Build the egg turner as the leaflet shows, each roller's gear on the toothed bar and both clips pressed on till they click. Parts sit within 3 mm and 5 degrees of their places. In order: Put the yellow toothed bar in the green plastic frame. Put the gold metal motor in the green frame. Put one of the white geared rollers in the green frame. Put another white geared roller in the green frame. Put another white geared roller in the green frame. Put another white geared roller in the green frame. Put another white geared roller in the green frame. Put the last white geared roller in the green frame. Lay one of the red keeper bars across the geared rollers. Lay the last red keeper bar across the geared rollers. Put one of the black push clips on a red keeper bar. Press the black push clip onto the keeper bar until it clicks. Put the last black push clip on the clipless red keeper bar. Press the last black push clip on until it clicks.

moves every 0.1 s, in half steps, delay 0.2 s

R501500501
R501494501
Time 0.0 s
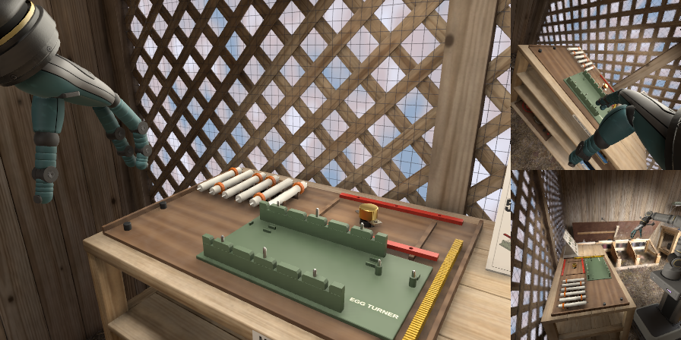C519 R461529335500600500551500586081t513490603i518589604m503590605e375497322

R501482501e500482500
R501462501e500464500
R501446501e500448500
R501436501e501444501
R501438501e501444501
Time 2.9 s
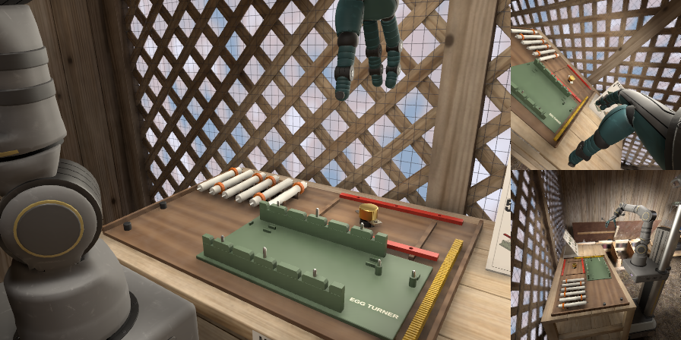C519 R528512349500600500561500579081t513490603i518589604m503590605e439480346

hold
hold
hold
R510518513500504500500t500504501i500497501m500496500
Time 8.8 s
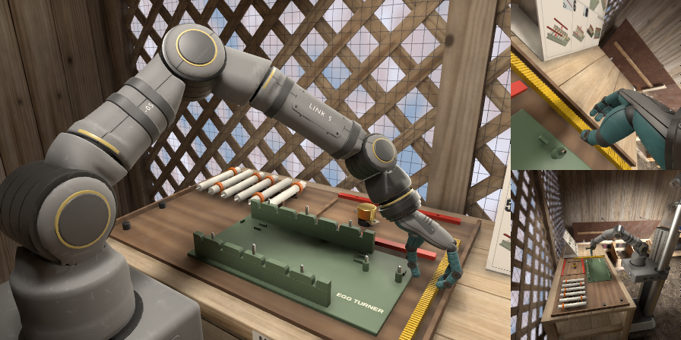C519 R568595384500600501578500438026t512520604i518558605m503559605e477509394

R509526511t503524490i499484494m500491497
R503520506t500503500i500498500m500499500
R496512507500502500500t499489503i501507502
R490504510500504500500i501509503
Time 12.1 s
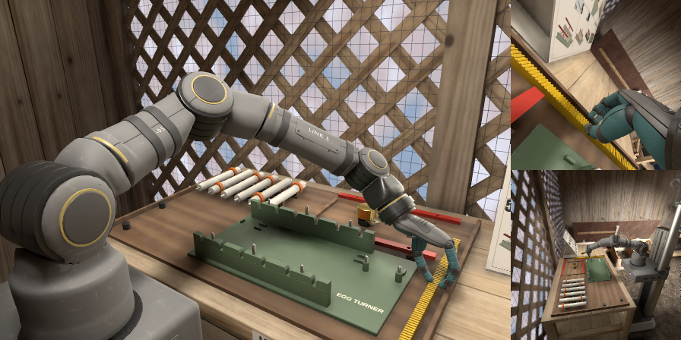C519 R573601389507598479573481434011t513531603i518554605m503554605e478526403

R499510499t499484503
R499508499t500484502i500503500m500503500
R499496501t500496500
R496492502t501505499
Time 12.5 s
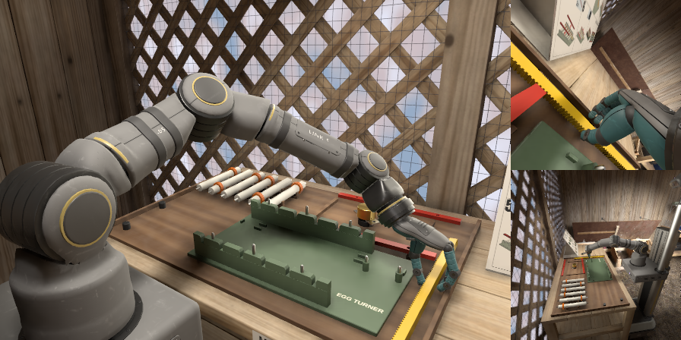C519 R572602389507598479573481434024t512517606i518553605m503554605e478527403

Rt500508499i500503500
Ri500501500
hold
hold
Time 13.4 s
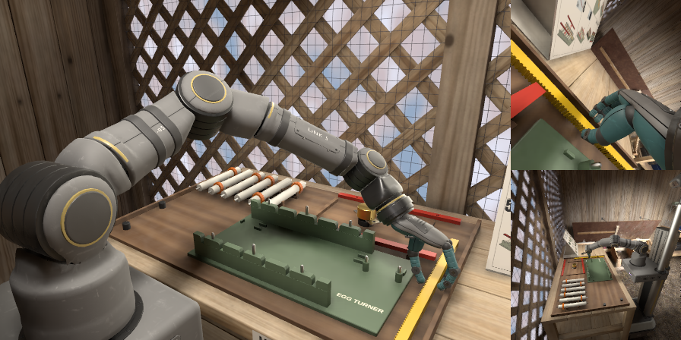C519 R571601389504597478574482435023t512521605i518557605m503557605e478526403

R496508496
R499510499
R500510500
R499508501
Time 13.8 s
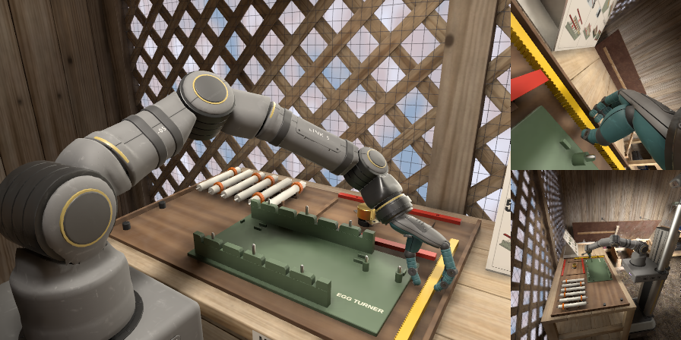C519 R569601387498596471577483439023t512521605i518557605m503557605e479526403

R499506501
R497504503501502499500
R494504503503502497500
hold
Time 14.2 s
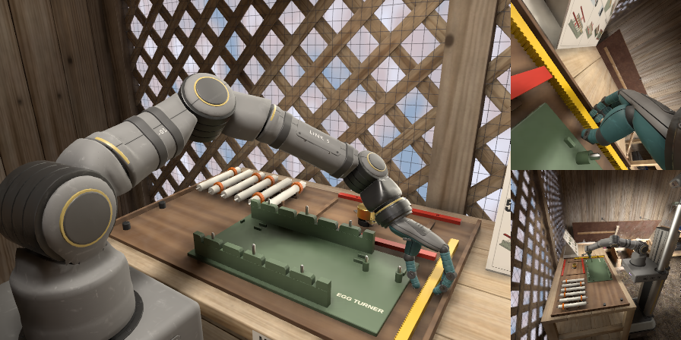C519 R569603388498596471577483439023t512521605i518557605m503557605e479527403

Rt501500500
hold
hold
R499502501t501498500
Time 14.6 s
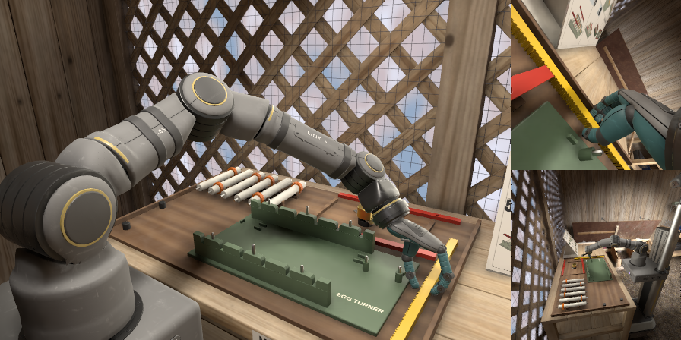C519 R568603388499596472577483438021t512523604i518557605m503557605e478527403

R499502501500502500500t501501500i500498500m500497500
R497502503501504499500t500504500i500495500m500494500
R499502504504506498500
Rt500503500i500495500m500494499
Ri500495500m500499499
Rt501498500i500495500
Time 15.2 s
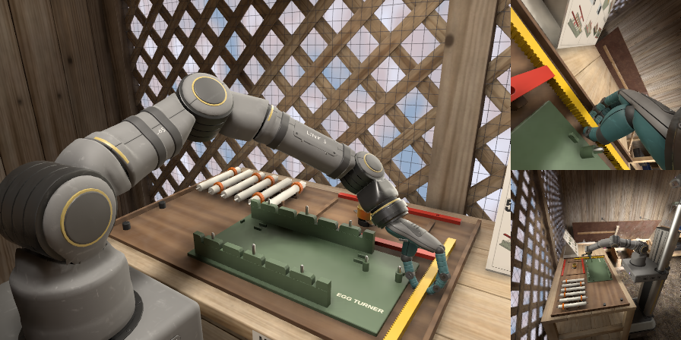C519 R568603389499596473575483436014t512526604i518553605m503553606e478527404

Rt501501500i500499500m500498500
Rt502506498i500497498m500496499
Rt502511497i499494497m500495498
Rt502513496i499493497
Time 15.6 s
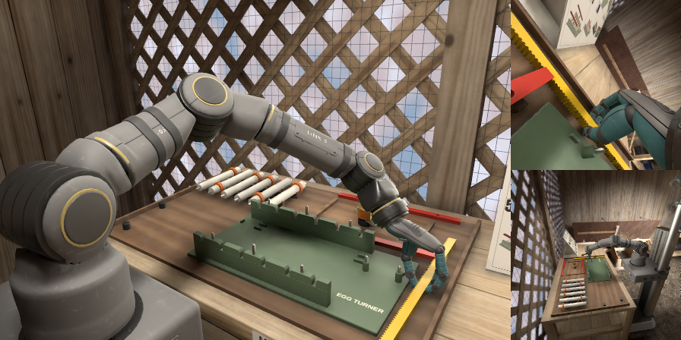C519 R568603389499597474575484435012t511526604i518550606m503552606e478527403

Rt502512497
R501498499
R503494497t502511497
R503482497
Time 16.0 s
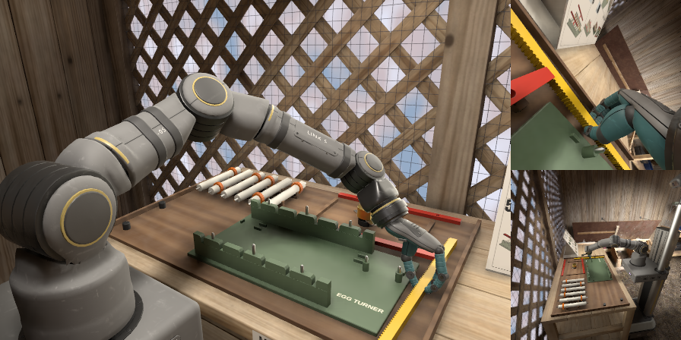C519 R568603389499597474575484435010t512528604i517550605m503551605e478527403

R503464497
R492444503500492500500
R471426511500476500500
R445422522500454500500
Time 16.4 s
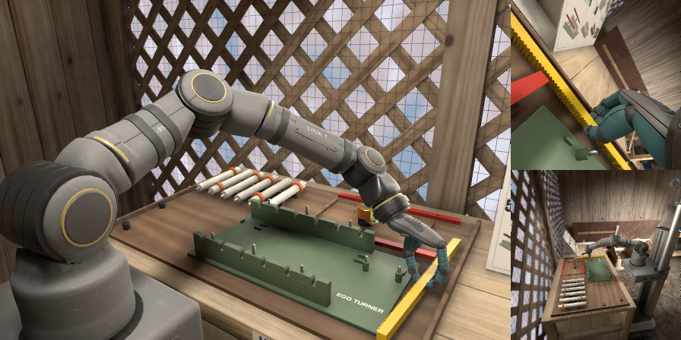C519 R568600388499597474575484436010t512527604i517550605m503550605e478525403

R421432530500432500500
R407446536500420500500
R399454539500414500500t500511496
R396458539500412500500
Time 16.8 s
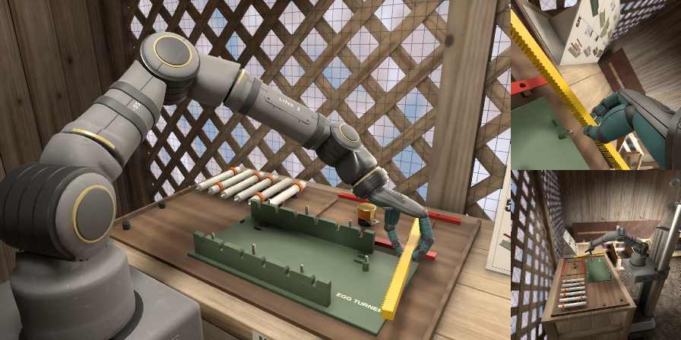C519 R559588392506597475590483459010t512527604i517550605m503550605e466511403

R396460539499412501500
R398460537499412501500
R399460539499412501500
R405462536501416501500
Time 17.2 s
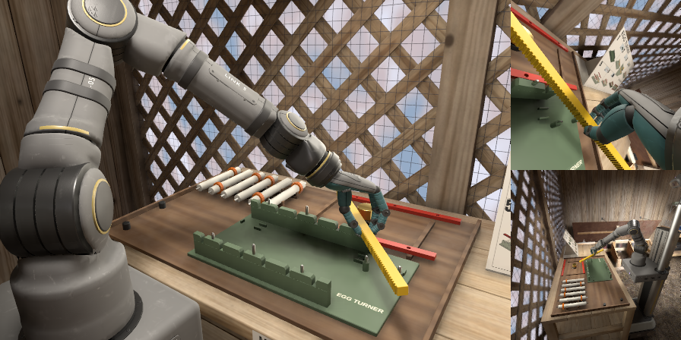C519 R543580399519596481598483509010t512527604i517550605m503550605e447496395

R414468531501424501500
R426474528501432501500e488460389
R434506525499438501500e497480436
R440544525499444501500e510496490
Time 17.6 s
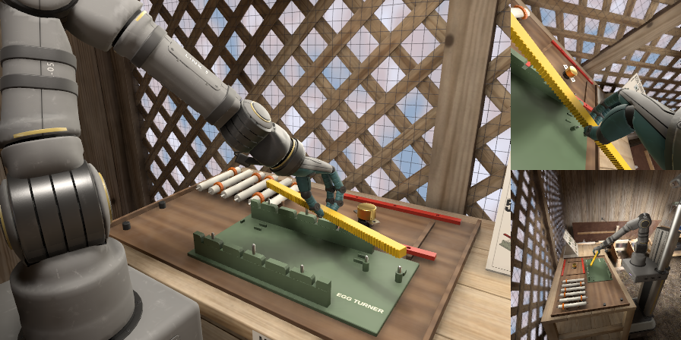C519 R527573406525596492583483553010t512527604i517550605m503550605e437485377

R457568519499460501500e518512542
R478574512500476500500e520526577
R493564504e517530580
R497550500e513528565
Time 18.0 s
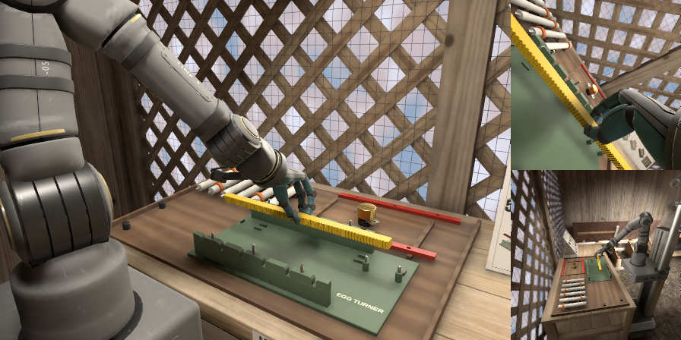C519 R517580410526596499563483576010t512527604i517550605m503551605e437483372

R499530499e506518537
Re503510517
hold
hold
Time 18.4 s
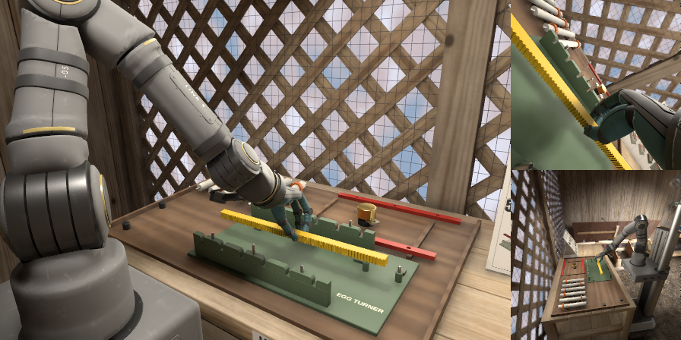C519 R516588410526597500561483577010t512527604i517550605m503550605e439488383

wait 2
R503498500t499511497i500494498
hold
R503498500
hold
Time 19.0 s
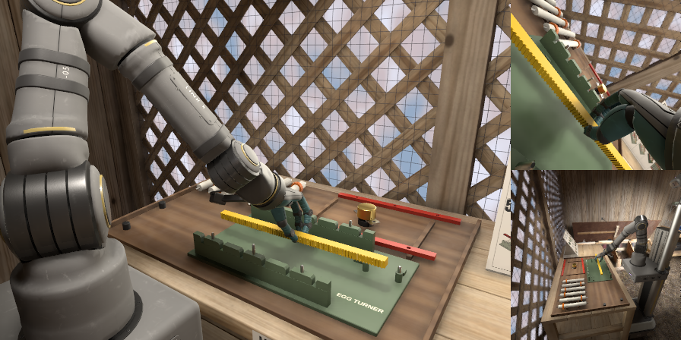C519 R516588410526597500561483577010t511527604i517550605m503551605e439488384

hold
R504516498503498503500
R507532498503496506500
R507550498504498507500
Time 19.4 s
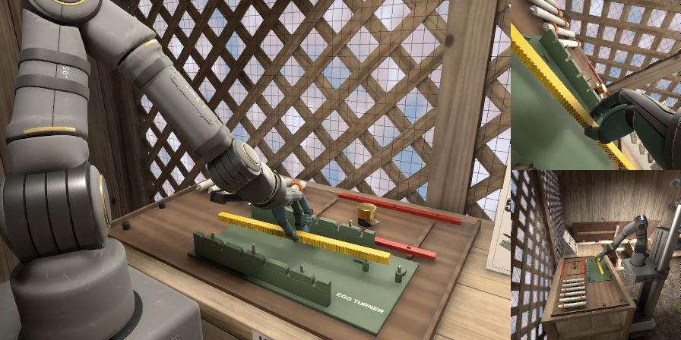C519 R517588410526597500561483577010t510528604i517550605m503551605e439488384

R504556498
R501552499
R501540499
R501528499500498500500t502511496
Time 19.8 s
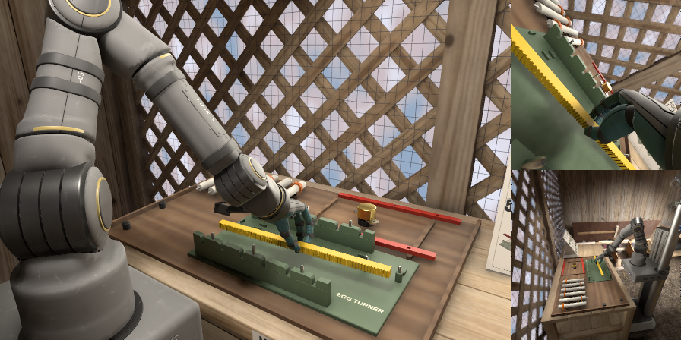C519 R517595410523597502561484578010t510528604i517550605m503551605e444493391

R501518499
hold
hold
hold
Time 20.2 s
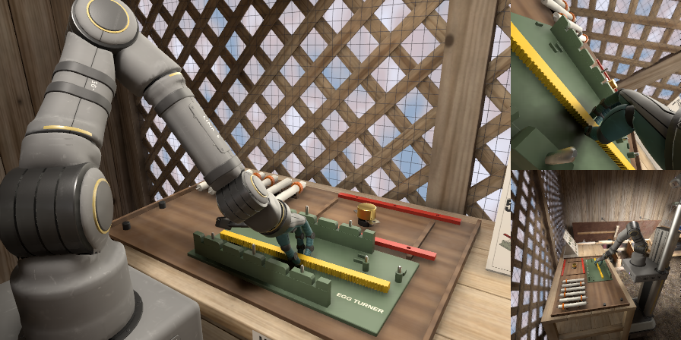C519 R517601410523597503560483578010t511528604i517550605m503551605e446498398

Rt501508498i500496499m501497499
R500498500t500503500i500499500m500499500
R500496500t500499500i500501500m500501500
R501492501t500499500i500501500e491496497
R501476501t500498500i500502500m500502500
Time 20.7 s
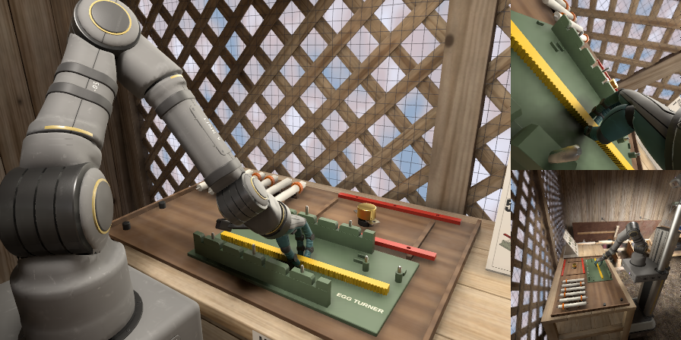C519 R517601410523597503560483578012t511527604i518550605m503551605e446498398

R503462503506500500500t500498500i500502500m500503500
R503464508518496498500t500495500i500505500m500506500
R505476515531494497500t501496500i500505500
R508488521538494498500i500505500
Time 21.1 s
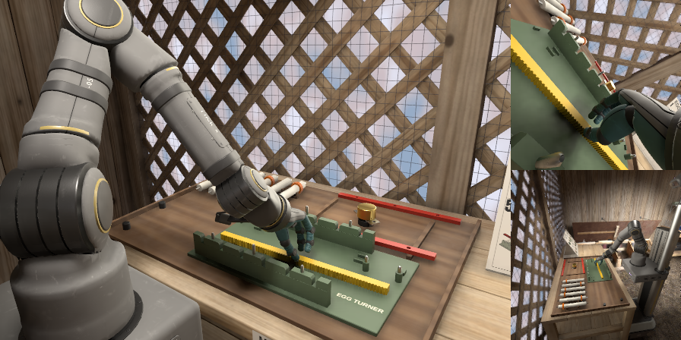C519 R517597410523597504560482578016t511524604i518553605m503554605e445496395

R506494523540494496500t501498500
R506498517532496498500t501499500
R503498511524496498500
hold
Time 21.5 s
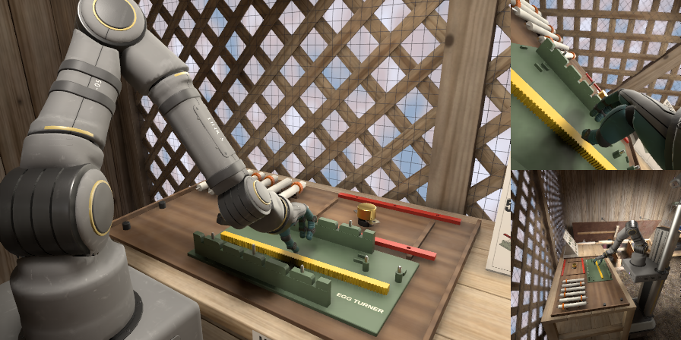C519 R518595414524594525557465574025t512521604i518558605m503558605e449497396

hold
hold
hold
R503508500500498500500
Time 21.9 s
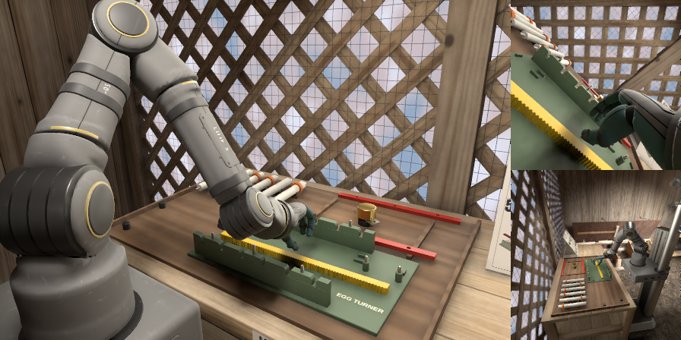C519 R518594416524591533556459572025t512520604i518559605m503558605e453499397

R504514501500496500500
R504516501499496499500
R504512501499496499500
R503510500
hold
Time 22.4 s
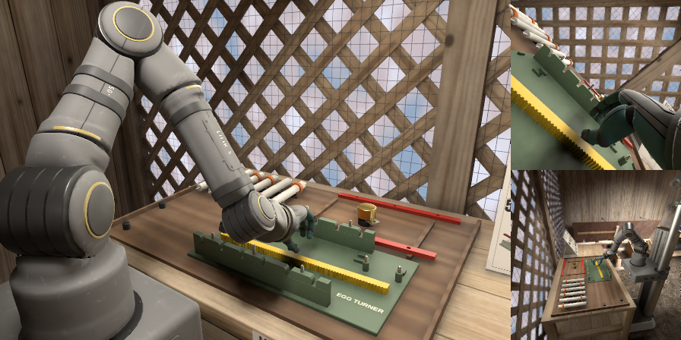C519 R519596416524591533555459573025t512520604i518559605m503558605e454501399

R503506503t500498501
R504504504t500496501
R507502507t500495501
R507502507t500494501e499506507
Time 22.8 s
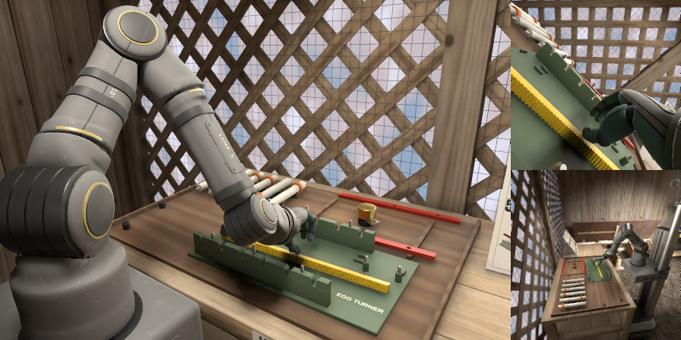C519 R519597416524591533554459574022t513524604i518559605m503558605e455502400

R507502507t500493501e499506507
R507502507e499506507
R506504508e500506506
R507504510t499495501e502506504
